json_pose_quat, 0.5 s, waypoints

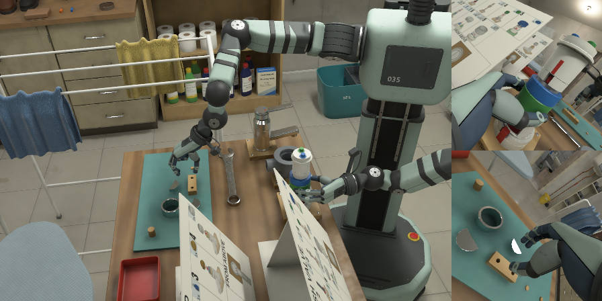R 426 -584 93, 1 0 -100, 32 -95 1, 38, tips 12 14 105, 20 64 105, 5 65 105, -9 34 55. L 407 -244 92, -12 -99 -8, -99 12 -2, 52, tips 16 -8 105, 20 -73 107, 6 -72 105, -9 -37 47. Base. Camera 1326 -134 950, -74 -26 -62, -29 95 -6
{"right": {"position": [0.426, -0.584, 0.093], "rotation": [0.002, 0.987, 0.161, 0.005], "gripper": 0.038, "thumb": [0.012, 0.014, 0.105], "index": [0.020, 0.064, 0.105], "middle": [0.005, 0.065, 0.105], "ring": [-0.009, 0.034, 0.055]}, "left": {"position": [0.407, -0.244, 0.092], "rotation": [0.501, 0.484, -0.555, 0.455], "gripper": 0.052, "thumb": [0.016, -0.008, 0.105], "index": [0.020, -0.073, 0.107], "middle": [0.006, -0.072, 0.105], "ring": [-0.009, -0.037, 0.047]}, "base": [0.000, 0.000, 0.000]}

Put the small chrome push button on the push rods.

{"right": {"position": [0.428, -0.629, 0.070], "rotation": [-0.001, 1.000, 0.001, 0.000], "thumb": [0.012, 0.015, 0.104], "ring": [-0.009, 0.034, 0.054]}, "left": {"position": [0.407, -0.245, 0.083], "rotation": [0.502, 0.490, -0.554, 0.448], "gripper": 0.037, "thumb": [0.016, -0.047, 0.093], "index": [0.018, -0.062, 0.107], "middle": [0.004, -0.049, 0.099]}}
